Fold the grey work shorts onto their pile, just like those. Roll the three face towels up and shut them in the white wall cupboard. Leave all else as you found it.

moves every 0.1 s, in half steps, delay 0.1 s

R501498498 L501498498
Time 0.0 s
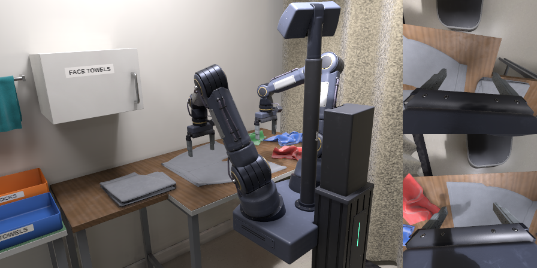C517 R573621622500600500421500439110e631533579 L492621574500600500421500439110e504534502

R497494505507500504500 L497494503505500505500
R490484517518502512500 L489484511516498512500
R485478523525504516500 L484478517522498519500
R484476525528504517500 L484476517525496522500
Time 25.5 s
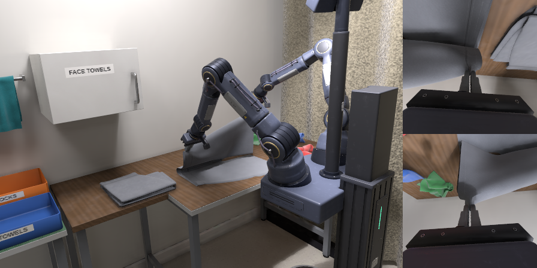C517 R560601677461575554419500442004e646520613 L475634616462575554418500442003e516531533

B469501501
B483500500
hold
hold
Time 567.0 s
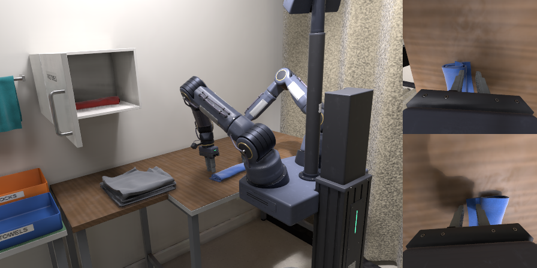C517 R552668652503600496559495420028e603553642 L503661611510598485443518580027e488550563

L515516479490504492500
L510520485490502494500
L504526493495502497500
L501528498
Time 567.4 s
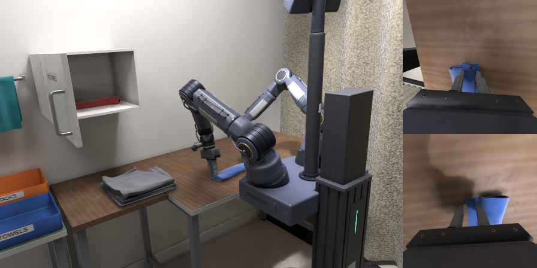C517 R552668652503600496559495420028e603553642 L506664608515596477447527580027e487554566

L501518498
L501506498500500500509
L503502495505500503500
L506504490510500506518
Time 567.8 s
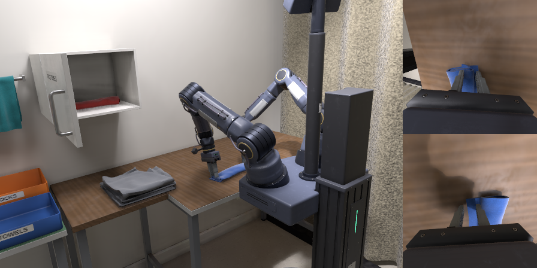C517 R552668652503600496559495420028e603553642 L506667608515596477447527580027e487555566

L509502487510500508500e502486491
L509502487510500508513
L509502489508500506500
L509500489507500504509
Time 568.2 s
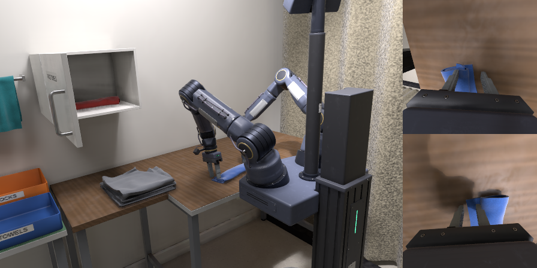C517 R552668652503600496559495420028e603553642 L507667606511598484446519582054e487551564

R500498500 L507500488505500505500
L505502488505500503500
L506502490
hold
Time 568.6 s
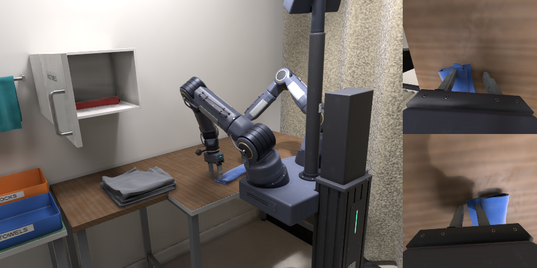C517 R552668652503600496559495420028e603553642 L508667604509599487446515582063e488549563

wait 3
R501500498
R501502498
hold
R502502499
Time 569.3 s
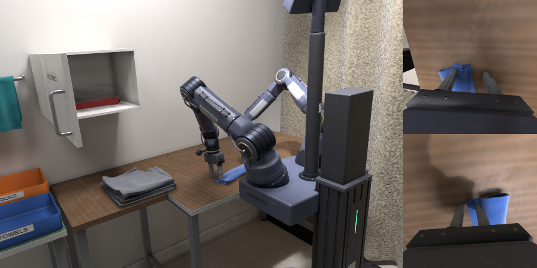C517 R552669652503600496559495420028e603553642 L508667604509599487446516582063e488549563

R502502499
hold
R501502498497500497497
R502504499489500491500
R502502499487500489500
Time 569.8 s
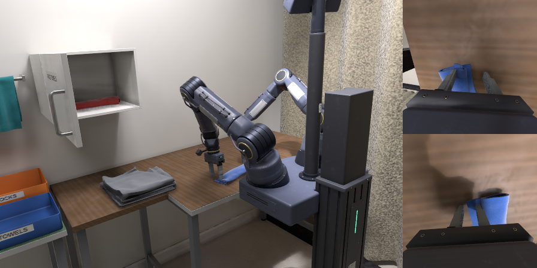C517 R552669652506600493559491420028e602555643 L508667604509599487446515582063e488549563

hold
R501504498498500499497
R501504498
R501502498500500500497
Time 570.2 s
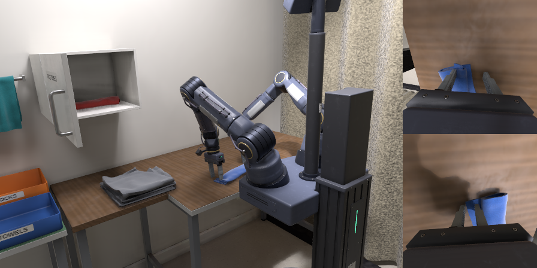C517 R552669652508599489559487420022e602556644 L508667604509599487446516582063e488549563

hold
R501504498500500500497
hold
R501504498500500500497
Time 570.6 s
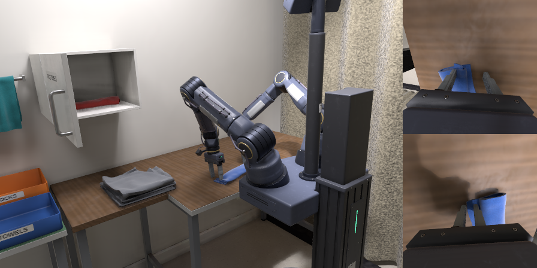C517 R552669652508599490559487420017e602556644 L508667604509599487446516582063e488549563

hold
R503502497500500500497
hold
R503502497499500498497
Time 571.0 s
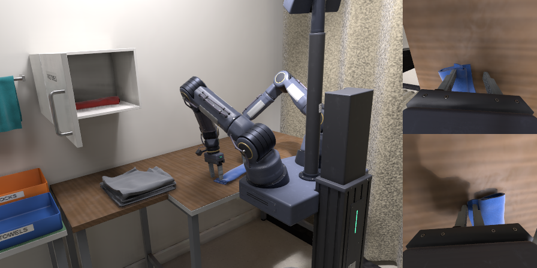C517 R552669652508599490559487420013e602556644 L508667604509599487446516582063e488549563

R501504498
R502504499500500500497
hold
R502504499500500500497
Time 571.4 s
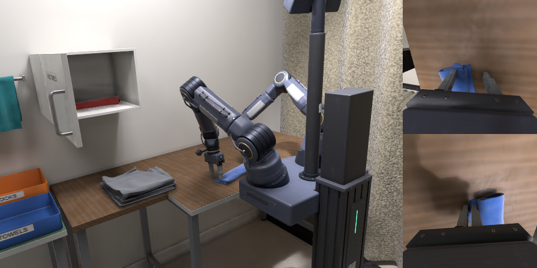C517 R552669652508599489559486421007e602556644 L508667604509599487446515582063e488549563

hold
hold
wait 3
R500500500 L499496498
L499490498501500502492
